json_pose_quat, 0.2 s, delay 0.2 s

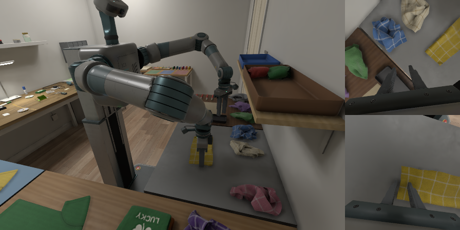R 526 -127 775, 0 3 -100, -11 99 3, 36. L 605 234 880, -1 0 -100, -57 -82 1, 45. Camera 591 -768 1377, -27 85 -46, 96 28 -5
{"right": {"position": [0.526, -0.127, 0.775], "rotation": [0.001, 0.053, -0.999, -0.013], "gripper": 0.036}, "left": {"position": [0.605, 0.234, 0.880], "rotation": [0.003, 0.955, -0.296, -0.002], "gripper": 0.045}}

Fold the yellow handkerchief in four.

{"right": {"position": [0.526, -0.127, 0.772]}, "left": {"rotation": [0.001, 0.955, -0.296, -0.002]}}
